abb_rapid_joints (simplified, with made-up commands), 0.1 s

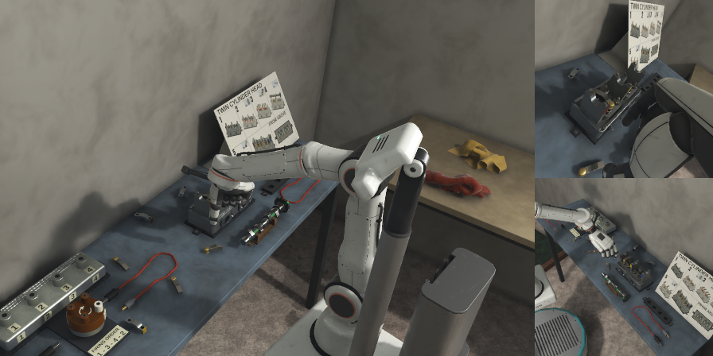R joints -5 -1 122 -60 57 87, 569 -60 987, 12 6 -99, 41 -91 -1, 46, tips 22 20 177, 22 113 178, 9 61 105, -14 57 94, -30 56 84. Torso joints 478. Base. Camera -359 993 2146, 47 -66 -59, -77 -64 9
MoveAbsJ [-5.3,-0.6,121.8,-60.1,56.7,86.6], v10, fine, tool0;
g_MoveTo 46.0;
Set_thumb [21.6,20.1,176.6];
Set_index [21.7,113.4,177.8];
Set_middle [8.9,61.3,105.3];
Set_ring [-13.9,57.3,94.2];
Set_little [-30.1,55.8,84.3];
Set_torso [478.4];
Set_base [0.0,0.0,0.0];

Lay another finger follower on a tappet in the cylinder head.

MoveAbsJ [-10.3,5.1,118.6,-62.7,69.4,98.3], v300, fine, tool0;
g_MoveTo 46.6;
Set_middle [8.9,61.3,105.4];
Set_ring [-14.0,57.7,93.7];
Set_little [-30.4,55.8,84.6];
Set_base [-0.1,-0.1,0.0];
